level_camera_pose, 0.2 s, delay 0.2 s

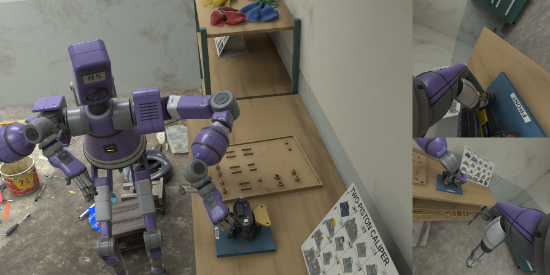R -469 925 1149, 1 100 0, 83 -1 -56, 96, tips 15 -12 123, 21 106 124, 4 106 125, -13 107 122. L -7 1119 1129, 50 87 4, -15 4 99, 4, tips 16 -33 124, 16 -59 125, 7 -44 67, -10 -40 58. Base. Camera 2014, -4 55 83, 100 7 0
R383731537501600500583499444096t500500500i500500500m500500500r500500500 L498780532550587504485504599004t500500500i500500500m500500500r500500500 B500500500

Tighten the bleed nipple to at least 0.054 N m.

L498780532530586540415504553007t500502500i500498500
